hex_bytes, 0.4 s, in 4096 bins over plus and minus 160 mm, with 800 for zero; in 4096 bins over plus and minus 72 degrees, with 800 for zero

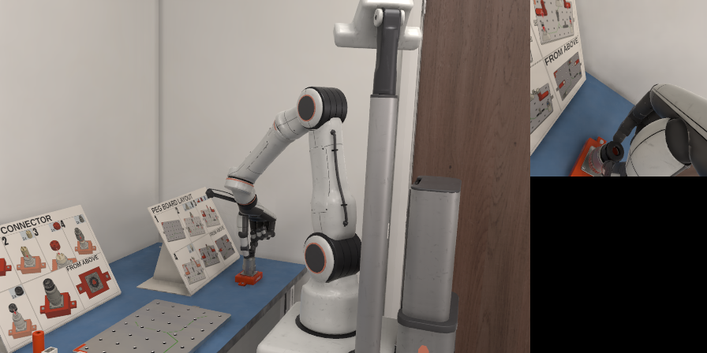R -35 509 1676, -1 100 1, 40 -1 92, 16, tips 21 39 177, 22 91 178, 9 62 105, -14 57 94, -30 56 85. Base. Camera 614, 0 15 99, 100 -3 0

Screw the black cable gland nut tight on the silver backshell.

7F97FE8057FD803C88FFF8188C57C78237427C48027FD7A48017FE7B880980E7AF800800800
